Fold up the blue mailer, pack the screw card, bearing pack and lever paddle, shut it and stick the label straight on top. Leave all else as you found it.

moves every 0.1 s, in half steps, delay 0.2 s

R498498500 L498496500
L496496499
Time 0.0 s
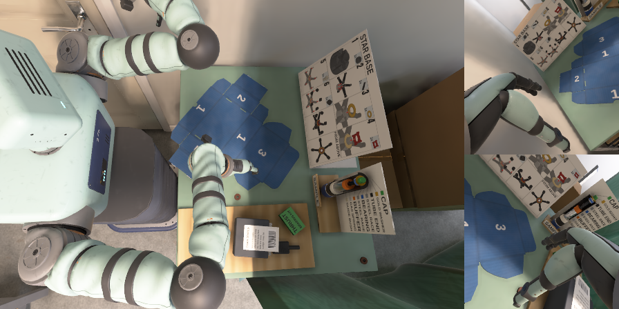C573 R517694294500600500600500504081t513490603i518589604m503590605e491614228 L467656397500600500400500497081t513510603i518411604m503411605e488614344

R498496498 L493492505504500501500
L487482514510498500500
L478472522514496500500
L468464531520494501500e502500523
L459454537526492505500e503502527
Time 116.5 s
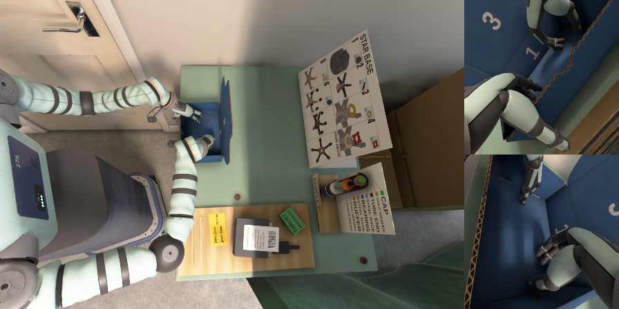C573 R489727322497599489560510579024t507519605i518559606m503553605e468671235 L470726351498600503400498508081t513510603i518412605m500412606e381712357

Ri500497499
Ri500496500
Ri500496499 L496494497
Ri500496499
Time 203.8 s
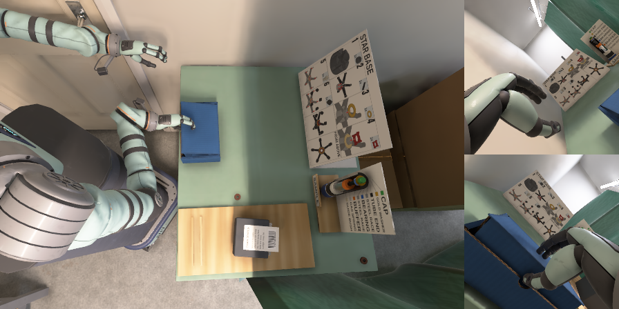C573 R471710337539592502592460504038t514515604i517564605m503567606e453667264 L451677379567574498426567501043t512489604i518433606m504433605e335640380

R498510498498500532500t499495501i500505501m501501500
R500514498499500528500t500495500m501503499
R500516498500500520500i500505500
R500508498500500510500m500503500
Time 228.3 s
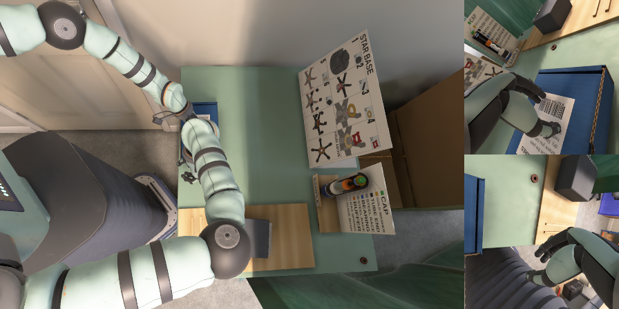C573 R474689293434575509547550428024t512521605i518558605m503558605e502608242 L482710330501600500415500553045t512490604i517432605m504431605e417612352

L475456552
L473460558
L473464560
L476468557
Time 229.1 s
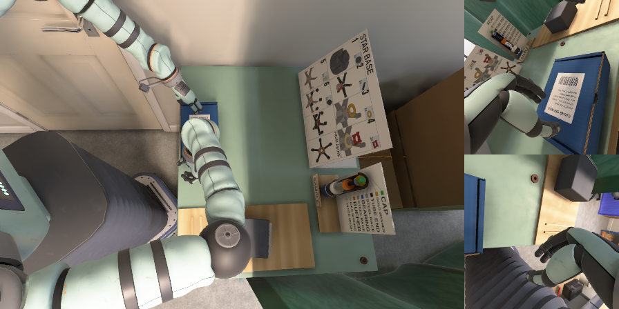C573 R474689294434575509547550428024t512521605i518558605m503558605e502608242 L475696349500600500415500553045t512490604i517432605m504431605e410596367

hold
hold
R496496499 L498496500
hold
hold
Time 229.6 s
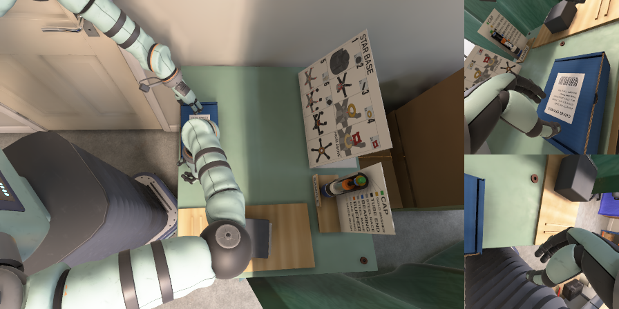C573 R474689293434575509547550428024t512521605i518558605m503558605e502608242 L475696349500600500415500553045t512490604i517432605m504431605e410596367

hold
R491488494t500495500i500505500m500505500 L480482500t501506500i500494500m500495500
R485478491t500489500i500511500m500511500e504480503 L459466503t501508500i500492500m500493500
R481474491t500488500i500512500m500512500e505468507 L451460503
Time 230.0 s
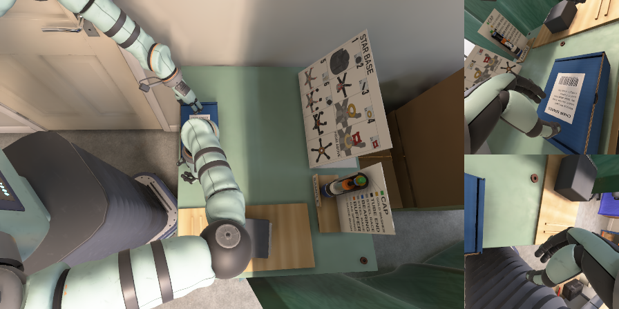C573 R473689293434575509547550428025t512521605i518558605m503558605e502608242 L474695349500600500415500553045t512490604i517432605m504431605e410596367

R481474491e504464511 L450458505
R483474491e505462509 L452460506t500501500
R485476491e503464509 L457462503
R491486494 L473478501
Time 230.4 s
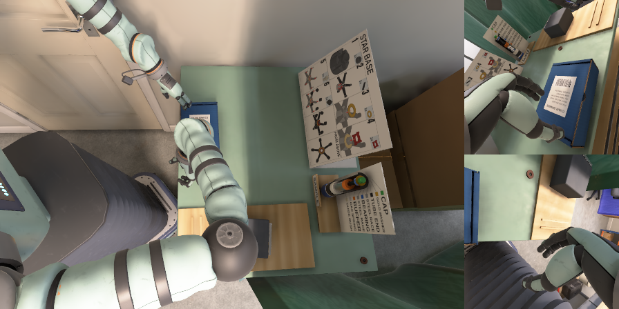C573 R470684291435575509547550428048t512509605i518570605m503570605e503602243 L464687350501600501415500552060t513497605i517424605m503425605e402587374

L492490501
L498498498
hold
hold
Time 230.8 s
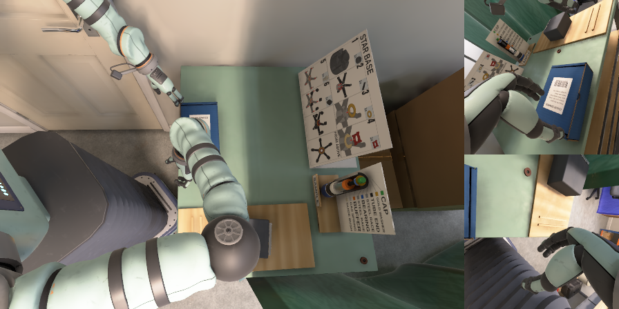C573 R469682291434575509547550428049t512508605i518570605m503570605e504597244 L460683350501600500415500553060t513497605i517424605m503424605e397582377

hold
hold
hold
hold
hold
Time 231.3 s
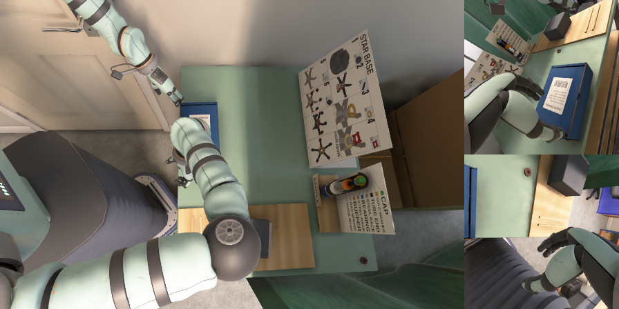C573 R469682291434575509547550428049t512508605i518570605m503570605e504597244 L460683350500600500415500553060t513497605i517424605m503424605e398582377

hold
hold
hold
hold
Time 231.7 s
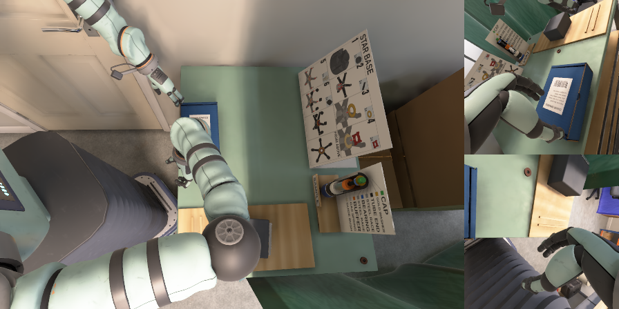C573 R469682291434575509547550428049t512508605i518570605m503570605e504597244 L460683350500600500415500553060t513497605i517424605m503424605e398582377

hold
hold
hold
hold
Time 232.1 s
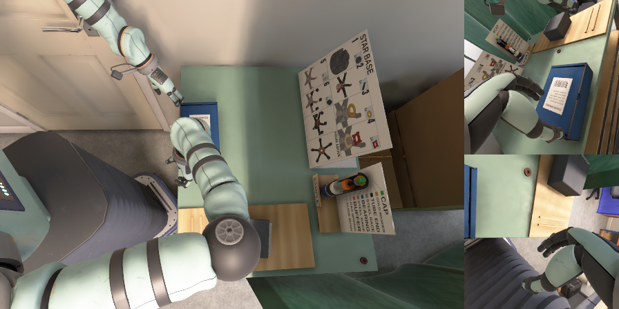C573 R469682291434575509547550428049t512508605i518570605m503570605e504597244 L460683350500600500415500553060t513497605i517424605m503424605e398582377

done
